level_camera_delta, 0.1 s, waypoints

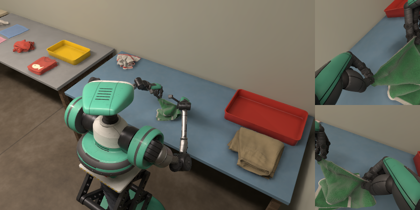R 108 1176 1231, -32 89 32, 49 -13 86, 0, tips 16 39 125, 22 54 127, 3 51 127, -12 47 122, -28 49 109. L -19 1170 1333, 19 98 5, -77 18 -61, 0, tips 18 -39 124, 21 -51 126, 9 -52 126, -12 -47 122, -28 -49 109. Base. Camera 1296, -2 68 73, 100 3 0

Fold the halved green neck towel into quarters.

R505476497500502486500t505546471i497472486m502484490r500499500l501501500 L497481495502488497500t503458475i497525487m496514492r500500500l500499500 B500500500
